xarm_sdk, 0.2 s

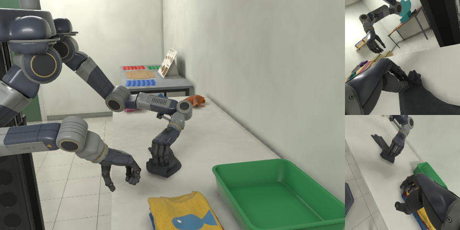R 280 -283 917, 8 5 -100, 85 53 9, 41, tips 15 19 124, 21 75 125, 4 75 125, -12 76 122, -27 78 110. L 423 -33 849, -20 -19 -96, 69 67 -27, 3, tips 15 -37 125, 22 -55 127, 4 -54 127, -13 -48 122, -27 -49 109. Base. Camera 300 -1071 1377, 17 94 -31, 98 -18 -1
right.set_servo_cartesian([280.0, -282.5, 917.3, 174.6, -0.1, 121.9])
right.set_gripper_position(365)
right.move_thumb(15.0, 18.9, 124.4)
right.move_index(21.0, 75.3, 125.2)
right.move_middle(4.4, 75.0, 124.9)
right.move_ring(-12.5, 75.6, 121.9)
right.move_little(-27.3, 77.5, 109.6)
left.set_servo_cartesian([422.9, -32.5, 849.4, -164.1, -0.2, 133.9])
left.set_gripper_position(22)
left.move_thumb(15.0, -36.8, 125.4)
left.move_index(21.9, -54.6, 126.5)
left.move_middle(4.0, -54.0, 126.9)
left.move_ring(-12.6, -48.2, 122.1)
left.move_little(-27.4, -49.2, 109.5)
base.move(0.0, 0.0, 0.0)

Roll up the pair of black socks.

right.set_servo_cartesian([279.9, -282.8, 917.2, 174.6, -0.1, 121.9])
right.set_gripper_position(370)
right.move_thumb(15.1, 18.9, 124.3)
right.move_middle(4.4, 75.1, 124.9)
right.move_ring(-12.5, 75.5, 121.9)
right.move_little(-27.2, 77.4, 109.6)
left.set_servo_cartesian([431.6, -25.2, 844.1, -160.3, -0.2, 135.4])
left.set_gripper_position(0)
left.move_thumb(18.0, -63.0, 114.6)
left.move_index(19.9, -39.4, 120.1)
left.move_middle(4.6, -45.2, 122.7)
left.move_ring(-12.4, -47.2, 121.7)
left.move_little(-27.9, -50.0, 109.4)
base.move(-0.1, 0.0, 0.0)
